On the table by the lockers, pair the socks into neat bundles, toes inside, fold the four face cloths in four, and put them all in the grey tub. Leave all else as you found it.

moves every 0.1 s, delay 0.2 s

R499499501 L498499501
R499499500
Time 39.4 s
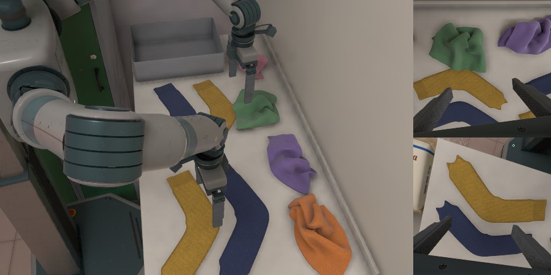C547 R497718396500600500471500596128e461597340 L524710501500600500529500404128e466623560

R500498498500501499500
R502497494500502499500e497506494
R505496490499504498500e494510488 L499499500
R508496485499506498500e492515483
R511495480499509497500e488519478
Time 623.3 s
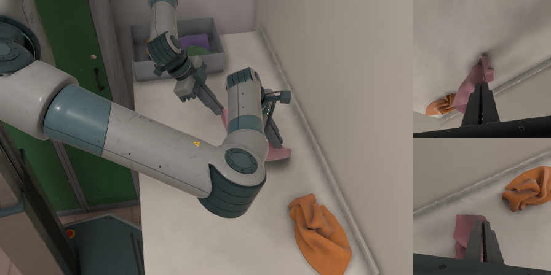C547 R548710440545589510464529411005e504636350 L507705471557582498530482594003e456641556

R491469485514514491500 L506474512516515493500
R491470485516514491500 L507474512516514493500
R490470486517514491500 L506474512517514493500
R489472486517514491500 L506475511518513493500
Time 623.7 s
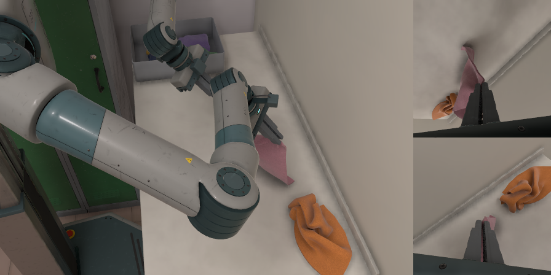C547 R546701436555582515455544422005e501636343 L510697475563578500542466584003e457634557

R488471487517512492500 L505475510518513494500
R487473487518511492500 L505477509518513494500
R487473487518510493500 L505477509518512495500
R486475488519508493500 L504478508518512495500
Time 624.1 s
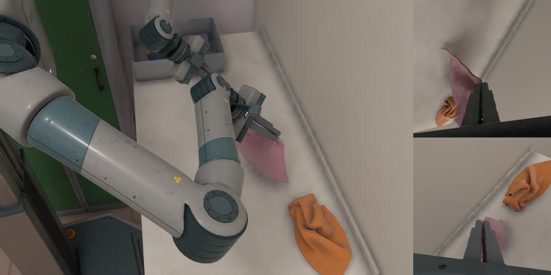C547 R542692431566573521450562440005e496638334 L512689478570572505550447568003e460624557

R485476489519507493500 L503479507518512495500
R484478489519505493500e478503471 L502480507519511495500
R484479490519504493500 L502482507518510496500
R485482491517503493500 L502484505516508496500
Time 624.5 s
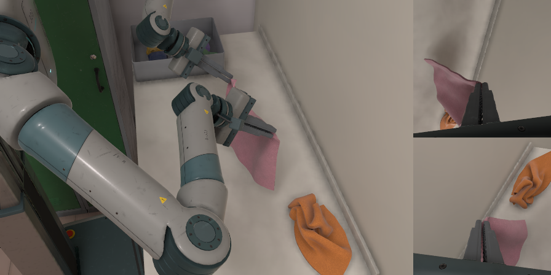C547 R538684427574561528451577459005e489640324 L514682480575566508555431548003e463615556

R487486494514502494500 L501487504513506497500
R490489496510501496500 L500491503510504498500
R494493498506501498500 L499494503506503499500
hold
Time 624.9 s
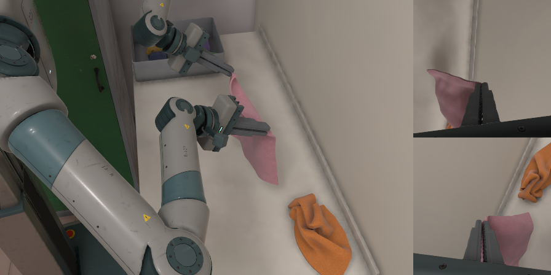C547 R533678424579549536457587477005e480642315 L515677482579560513555421529003e466607552

R497498501501500499500
hold
hold
hold
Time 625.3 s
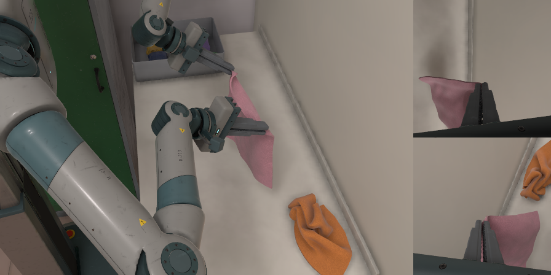C547 R532677424580547537457588480005e479642314 L515677482579559513555421526003e466606552

hold
hold
hold
hold
